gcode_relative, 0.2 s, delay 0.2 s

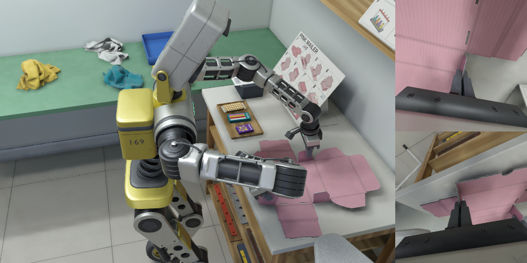R 370 -116 56, 54 -2 -84, 3 100 -1, 2. L 582 87 55, 17 0 -99, 3 100 0, 2. Base. Camera 33 -965 1121, 7 75 -66, 100 -9 0

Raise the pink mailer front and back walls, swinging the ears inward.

T1 G91 G1 X8.9 Y-0.8 Z2.2 A0.1 B7.7 C0.0 S0.0
T2 G91 G1 X-8.1 Y1.2 Z1.7 A-0.5 B-7.7 C-0.1 S0.0
